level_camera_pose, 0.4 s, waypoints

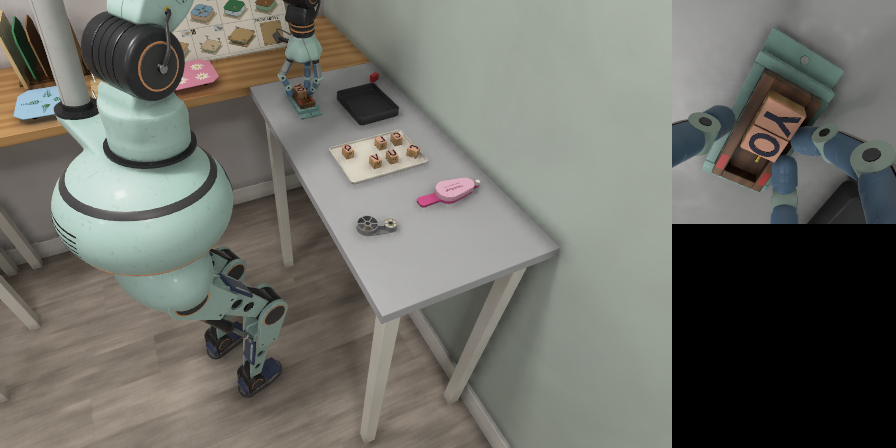R -78 626 1099, 0 100 0, 92 0 40, 32, tips 0 -44 147, 12 7 147, -12 7 147. Base. Camera 1469, 1 73 69, 100 -1 0
R480656525500600500592500540032t500500500i500500500m500500500 B500500500

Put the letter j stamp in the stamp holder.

R482652524500600500592500538031
